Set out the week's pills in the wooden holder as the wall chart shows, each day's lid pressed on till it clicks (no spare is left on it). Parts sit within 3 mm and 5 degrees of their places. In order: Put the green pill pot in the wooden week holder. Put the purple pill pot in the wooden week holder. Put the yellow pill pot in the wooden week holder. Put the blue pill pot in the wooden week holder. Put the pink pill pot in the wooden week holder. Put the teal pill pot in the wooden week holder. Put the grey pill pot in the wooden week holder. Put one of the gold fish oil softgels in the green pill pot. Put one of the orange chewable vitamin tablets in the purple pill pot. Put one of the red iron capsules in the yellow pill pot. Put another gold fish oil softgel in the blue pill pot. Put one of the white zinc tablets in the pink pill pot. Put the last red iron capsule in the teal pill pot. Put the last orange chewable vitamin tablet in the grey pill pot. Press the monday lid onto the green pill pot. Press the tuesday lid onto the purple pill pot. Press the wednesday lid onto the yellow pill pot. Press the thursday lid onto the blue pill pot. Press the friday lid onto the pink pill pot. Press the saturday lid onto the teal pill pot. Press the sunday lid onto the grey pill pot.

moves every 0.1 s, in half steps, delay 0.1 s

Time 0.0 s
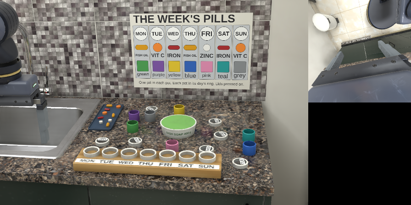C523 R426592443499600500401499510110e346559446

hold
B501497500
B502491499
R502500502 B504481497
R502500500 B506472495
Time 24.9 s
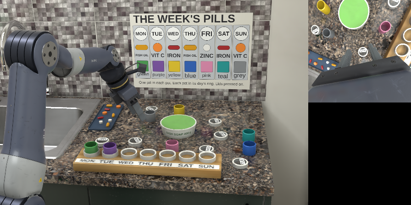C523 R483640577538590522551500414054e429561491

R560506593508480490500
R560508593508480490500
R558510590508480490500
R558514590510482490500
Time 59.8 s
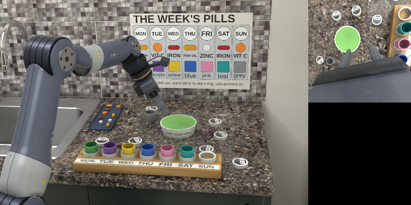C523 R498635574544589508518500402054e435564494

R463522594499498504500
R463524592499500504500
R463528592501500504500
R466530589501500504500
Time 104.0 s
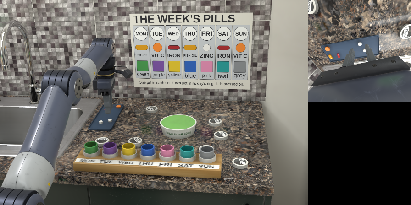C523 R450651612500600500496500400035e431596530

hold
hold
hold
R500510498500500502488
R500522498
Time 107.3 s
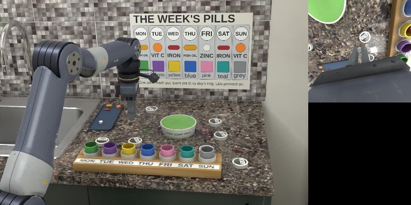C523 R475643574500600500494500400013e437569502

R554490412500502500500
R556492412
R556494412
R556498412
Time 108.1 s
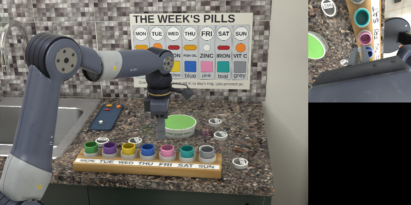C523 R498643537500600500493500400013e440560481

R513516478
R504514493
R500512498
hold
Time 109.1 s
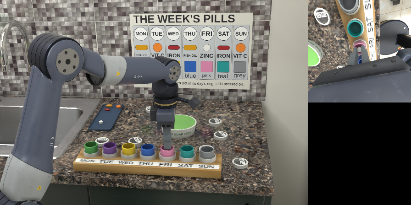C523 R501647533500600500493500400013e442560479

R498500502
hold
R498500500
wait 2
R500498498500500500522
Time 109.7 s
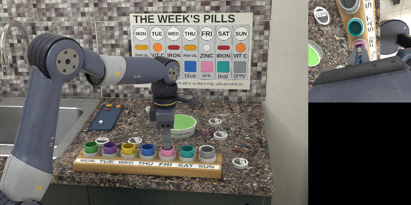C523 R500647533500600500493500400013e442560479

hold
hold
hold
hold
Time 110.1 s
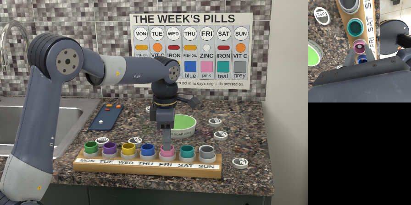C523 R500647533500600500493500400035e442560479

R498500500
R498494500
R498486502
R493478513500494498500
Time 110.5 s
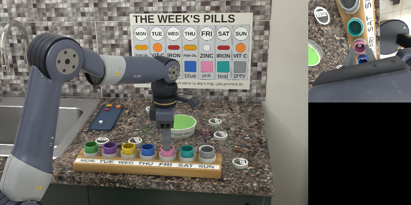C523 R500646533500600500493500400035e442560479

R481476533501488494500
R467478556500482492500
R457482576501474488500
R451490585501470486500
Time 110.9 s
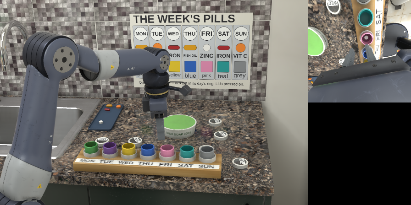C523 R495642542505600500504500400035e439559481

R448494589501466484500
R450498587503466486500
R453498584505468487500
R453500584507466485500
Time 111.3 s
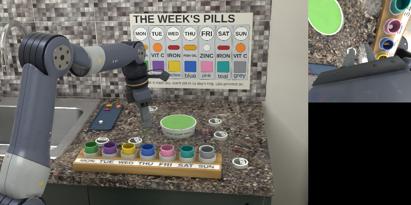C523 R483641564517598505532499405035e434561490

R455502582507468487500
R455502582507468487500
R456504580509466488500
R454504580509466488500
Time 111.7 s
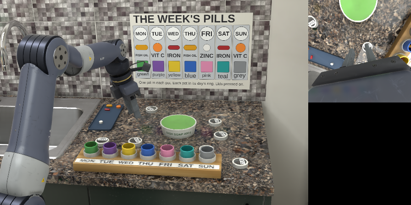C523 R474641580524596513551499414035e431563495

R454506580511466488500
R453508582513466488500
R453508582512468490500
R451508583512468490500
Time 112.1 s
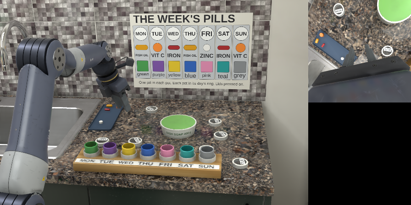C523 R464643598527592527572500430035e428567502

R449512585512466490500
R449514585512468490500
R448516589514468493500
R451518583513470495500
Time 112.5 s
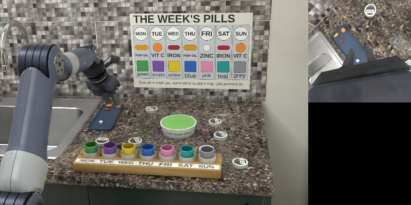C523 R451647620524587543588499453035e424575514

R458520571511476496500
R468518552509482498500
R478514534507488497500
R487510520504492499500
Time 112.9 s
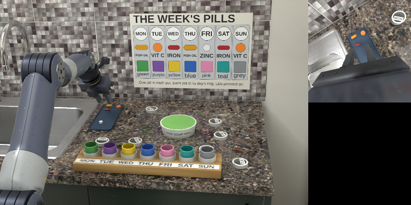C523 R444651633519584551594499466035e422582521

hold
hold
hold
hold
hold
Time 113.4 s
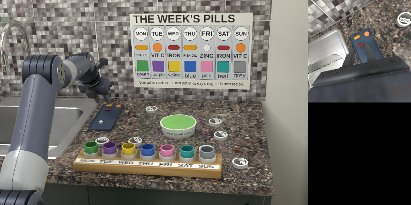C523 R443652634518583552595500467035e422583522

R503498497
hold
R503498497
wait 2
R503508503500500500494
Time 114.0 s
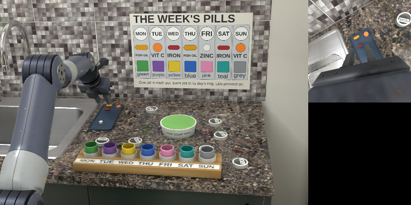C523 R444652634518583552595500467035e423583522

R504518509
R507526514
R507526514
R508524512
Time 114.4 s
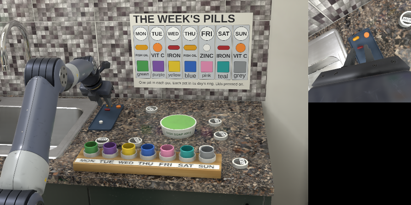C523 R445657637518583552595500467029e424587525

R506518510
R505512507
R501508504
R502504502
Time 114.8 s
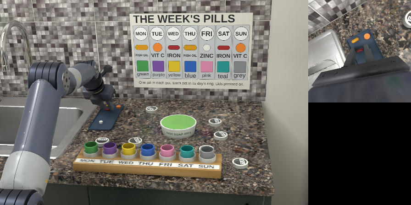C523 R446660639518583552595500467029e424590527

hold
hold
hold
R500498498502500500472
hold
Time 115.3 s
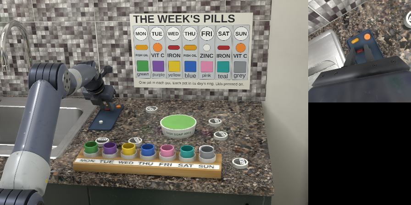C523 R446661639518583553595500467025e424590527

hold
hold
R501490496
R501476496500502500500
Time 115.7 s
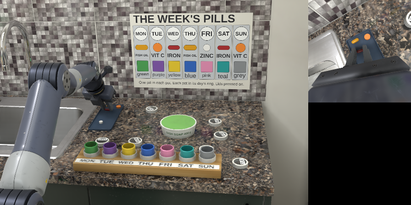C523 R446660639518583553595500467021e424589527

R510464484500506500500
R522458464500508500500
R539458443500512500500
R551460425500516500500
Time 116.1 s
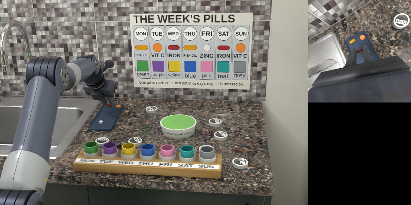C523 R450652632522583552592500462021e425582521

R558466412498520500500
R561470407498522500500
R561476407500522500500
R559480407500522500500
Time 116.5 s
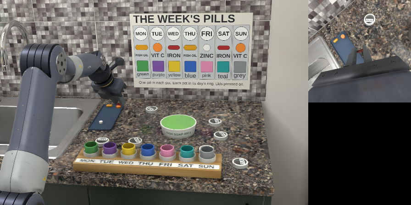C523 R462646615528583549586500449021e427572510

R562482405498522500500
R562484405498522500500
R562484405500524500500
R562486405500524500500
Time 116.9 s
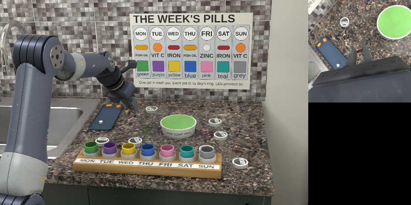C523 R475643594536583543577500436021e428564497

R562488405498524500500
R562492405498524500500
R562492405500524500500
R562494405500524500500
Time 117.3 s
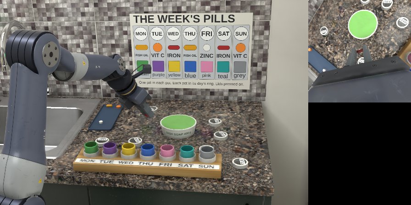C523 R490640571544583535562500422021e429557482

R562496403498524500500
R562496403498522500500
R562498403500522500500
R561504407500520500500
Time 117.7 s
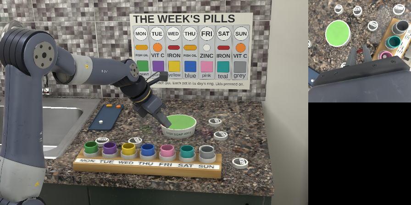C523 R502640553548583528550500413021e429555476

R559508408498518500500
R551512419498516500500
R540516437500514500500
R525518462
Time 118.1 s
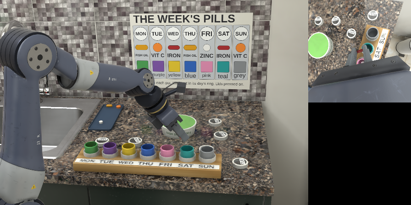C523 R514642534551583521538500408021e430554470

R510516484498504498500
R503512495
R500510500500500500500
hold
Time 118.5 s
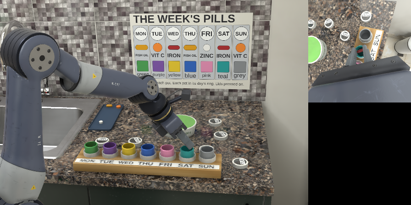C523 R516645531553583519535499406021e432555470

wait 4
R498500500
hold
hold
hold
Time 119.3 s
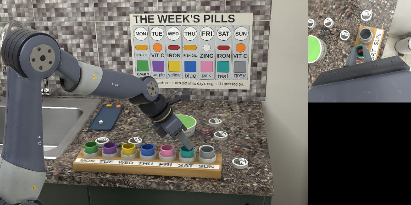C523 R516646531552583520536500407021e432555470

R500500500500500500513
hold
hold
hold
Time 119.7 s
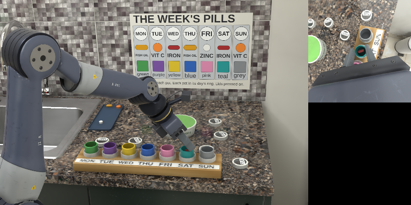C523 R516646531552583520536500407034e432555470

R498494500
R498486502
R491478514
R478476534500498498500
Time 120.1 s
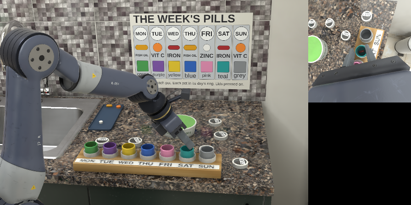C523 R515643532552583520536500407034e431554470

R464478560503496497500
R450484579503496495500
R443490592501496494500
R443496594501496494500
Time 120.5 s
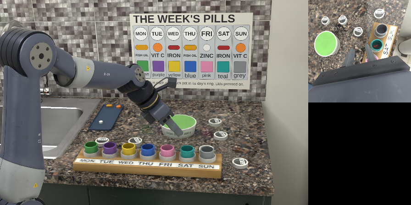C523 R507640546555581522538500408034e429555472

R443500594503494495500
R441500593505494495500
R441502593505494495500
R440504595503494495500
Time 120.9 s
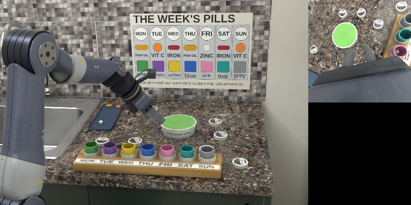C523 R494640567557578526541500409034e428557482

R443506594503494495500
R443508594503494495500
R443508590503494495500
R443508592506494493500
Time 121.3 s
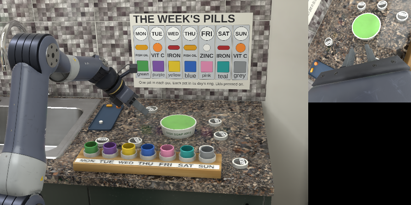C523 R481641588559575530545499411034e426562495

R443510592506494493500
R441512593503494495500
R443514592503494495500
R443516590505494495500
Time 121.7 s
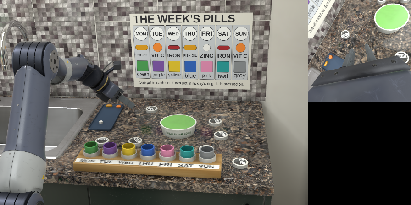C523 R467644611562571534549499413034e421574513

R443518590505494495500
R443520592503494495500
R447522583503494495500
R456522568505494495500
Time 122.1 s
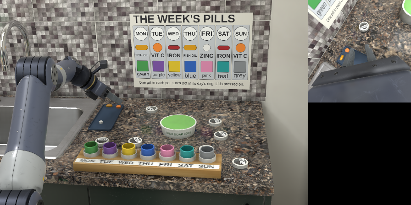C523 R456648629563568538552499415034e417584524

R468518550
R478516534502498498500
R488510518
R496504507
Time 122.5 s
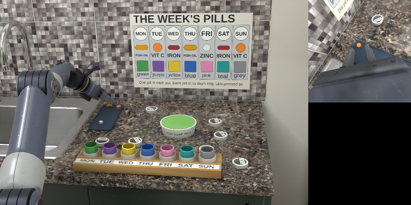C523 R450653639564566540554500416034e413597532

hold
hold
R500498498
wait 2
R501498496
hold
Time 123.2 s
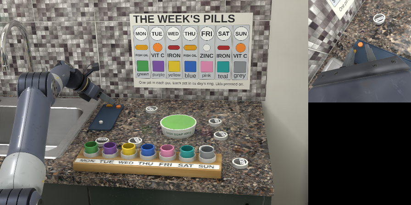C523 R449653640563566541554500416034e413598533

hold
hold
R507504504500504500489
R515510507500508500500
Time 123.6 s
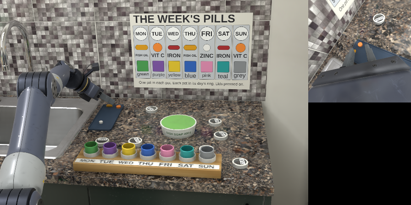C523 R449653640564566541554500416034e413598533

R521518509500508500500
R522518511500508500500
R520518511
R519518508
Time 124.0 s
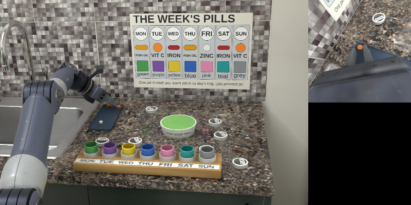C523 R453657643566566536549500413023e414606537

R518512504
R512508503
R506502501
hold
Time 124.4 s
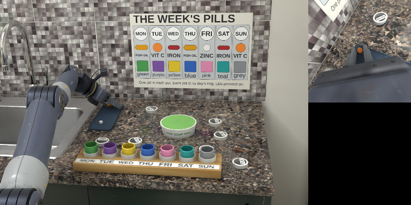C523 R456660644566566536548500413023e416611539

hold
hold
R500498498500500500477
hold
hold
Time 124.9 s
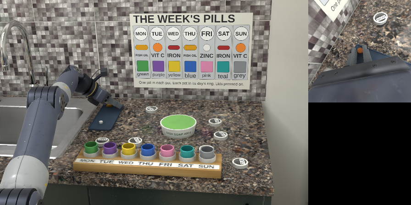C523 R457660644566566536548499413017e416611539

hold
R500492498
R501480496
R510466484502502500500
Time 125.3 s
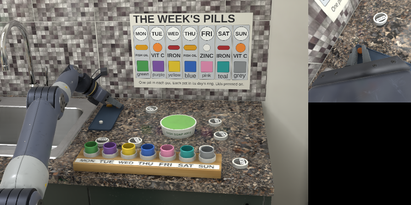C523 R456659644566566536548499413016e416611539

R522458464502506500500
R537456443500508500500
R549460425500508500500
R556466414500510500500
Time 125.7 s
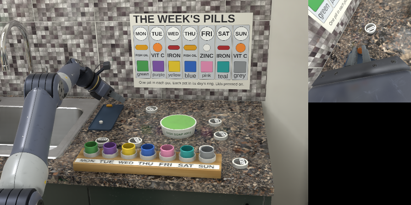C523 R462651635568565534545500411016e418599534

R557472408500512500500
R559476408498512500500
R557478410498512502500
R559480407500512502500
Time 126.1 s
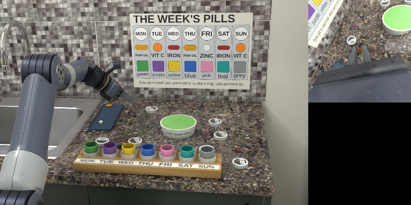C523 R476644613570566528537500407016e423579518

R560484405500512500500
R559486407500512500500
R557486408500512500500
R557488406498514500500
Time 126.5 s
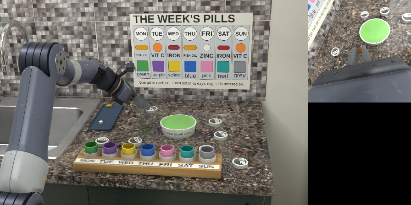C523 R488642595572566523530500404016e427571508

R557488406498514500500
R559490408500512500500
R557492408500512500500
R557494406500512500500
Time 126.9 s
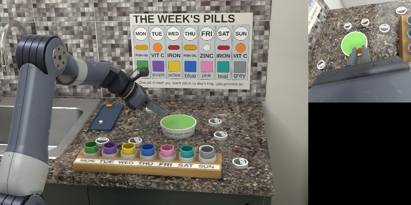C523 R502640573574566514519500402016e430563495

R557494406500512500500
R560496405500512500500
R560498405498512500500
R557500408498512500500
